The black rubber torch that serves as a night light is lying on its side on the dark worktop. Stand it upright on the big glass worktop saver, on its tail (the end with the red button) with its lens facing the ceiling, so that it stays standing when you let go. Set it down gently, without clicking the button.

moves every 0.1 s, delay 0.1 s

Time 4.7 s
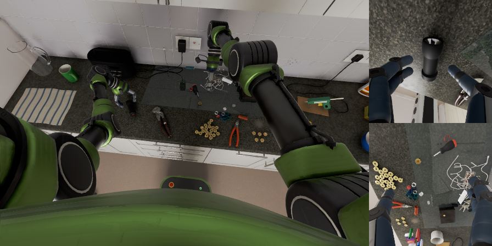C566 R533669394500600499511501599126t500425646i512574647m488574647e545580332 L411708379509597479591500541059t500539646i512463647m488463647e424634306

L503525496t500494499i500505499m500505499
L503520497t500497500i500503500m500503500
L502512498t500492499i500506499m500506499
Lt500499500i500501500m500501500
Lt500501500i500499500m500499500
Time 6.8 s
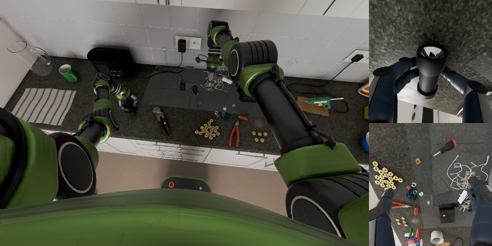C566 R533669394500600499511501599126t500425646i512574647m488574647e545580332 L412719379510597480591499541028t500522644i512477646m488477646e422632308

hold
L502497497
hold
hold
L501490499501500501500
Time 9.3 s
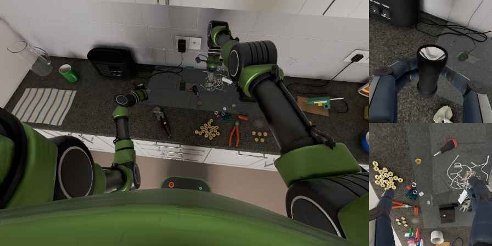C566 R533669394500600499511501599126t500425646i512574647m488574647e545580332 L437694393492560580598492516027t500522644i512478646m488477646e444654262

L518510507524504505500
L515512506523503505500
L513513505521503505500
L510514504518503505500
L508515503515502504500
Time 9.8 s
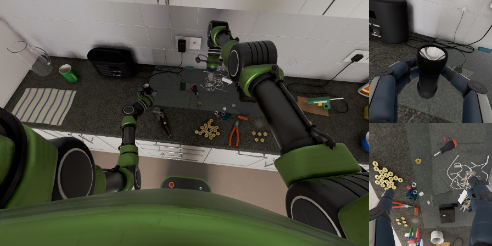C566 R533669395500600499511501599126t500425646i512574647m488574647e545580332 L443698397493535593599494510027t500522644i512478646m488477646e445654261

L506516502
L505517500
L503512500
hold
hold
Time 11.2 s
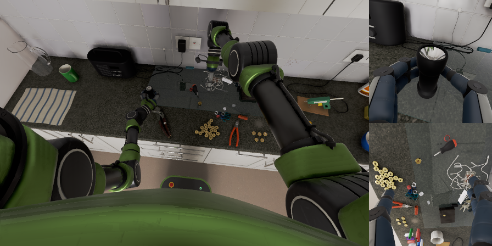C566 R533669395500600499511501599126t500425646i512574647m488574647e545580332 L445705398493525597600496508027t500522644i512478646m488477646e444653266

hold
L501499499499500501500
L501500499498500501500
L501500499498500501500
Lt500485495m500517494
L500500499
hold
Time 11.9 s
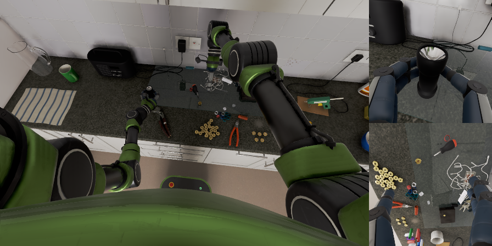C566 R533669394500600499511501599126t500425646i512574647m488574647e545580332 L445705398493527596600497508027t500522644i512478646m488477646e444653266

hold
hold
L501499499t500489497i500510497m500513496
Lt500496499i500503499m500504499
Lt500501500i500499500m500499500
Lt500502500i500498500m500498500
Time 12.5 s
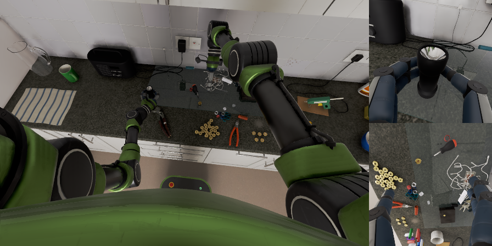C566 R533669394500600499511501599126t500425646i512574647m488574647e545580332 L445706398493527596600497508029t500523644i512477646m488476646e444653266

Lt500503500i500497500m500497500
Lt500503500i500496500m500496500
Lt500510500i500489500m500491500
hold
Lt500508500
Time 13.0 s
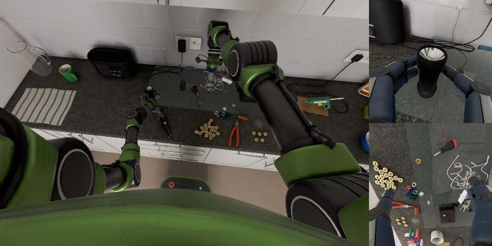C566 R533669395500600499511501599126t500425646i512574647m488574647e545580332 L445706398493527596600497508043t500530645i512470646m488470646e444653266

Lt500504501
L500499497t500505501i500496501m500496501
L501499492t500512501i500489501m500488501
L501497485t500520500i500481500m500480500
L502494475t500525500i500475500m500475500
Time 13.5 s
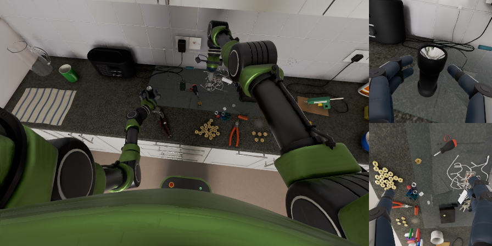C566 R533669395500600499511501599126t500425646i512574647m488574647e545580332 L445706397493527596600497508065t500542646i512459647m488460647e444653265

L503489465m500481499
L504482457
L504476453
L504468454
L504464458
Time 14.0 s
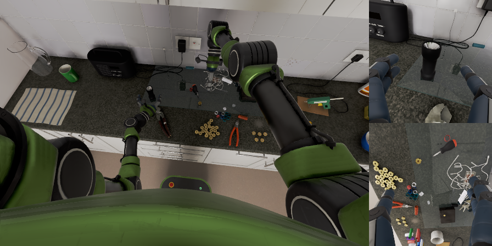C566 R533669394500600499511501599126t500425646i512574647m488574647e545580332 L446699381493527596600497508109t500564646i512437647m488438647e448654246

L503464467
L502469476
L501479486
hold
hold
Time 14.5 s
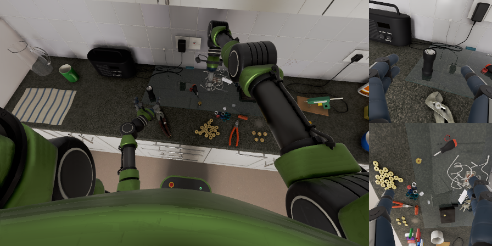C566 R534669393500600499511501599126t500425646i512574647m488574647e546581331 L448689371493527596600497508109t500564646i512437647m488438646e451653235

L500498498
hold
hold
hold
hold
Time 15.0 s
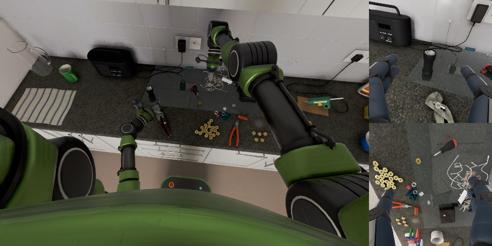C566 R534669393500600499511501599126t500425646i512574647m488574647e546581331 L448688371493527596600497508109t500564646i512437647m488438646e451652233

hold
hold
hold
hold
hold
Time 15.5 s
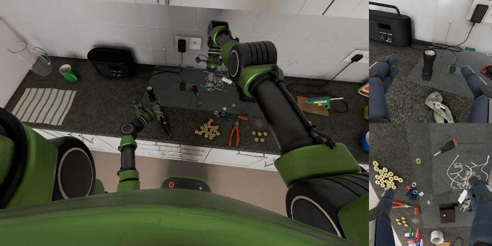C566 R534669393500600499511501599126t500425646i512574647m488574647e546581331 L448688371493527596600497508109t500564646i512437647m488438646e451652233

done
